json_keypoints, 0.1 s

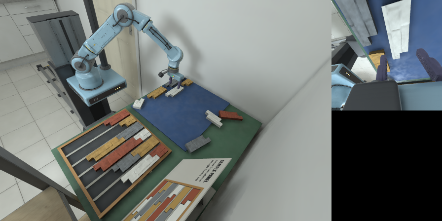R 506 353 83, 1 -5 -100, 100 2 1, 60. Camera 1012 -289 700, -43 52 -74, 72 69 7
{"arm": {"points": [505.4, 359.9, 202.7, 466.4, 352.8, 82.6, 546.3, 354.1, 83.2]}}

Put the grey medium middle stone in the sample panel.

{"arm": {"points": [472.0, 407.2, 202.4, 433.0, 403.0, 82.1, 512.9, 404.9, 82.7]}}
